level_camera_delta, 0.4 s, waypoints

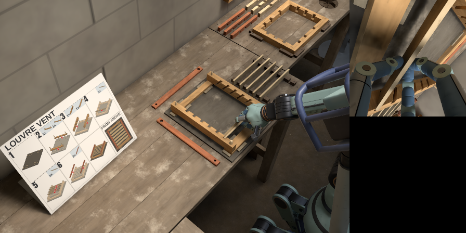R 255 1204 940, -46 78 42, -57 -62 53, 4, tips 0 -16 147, 7 4 146, -6 4 147. Base. Camera 1260, 0 78 62, 100 0 0

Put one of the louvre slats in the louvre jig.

R499503501500500500496t500505498i495497498m505496497 B500500500
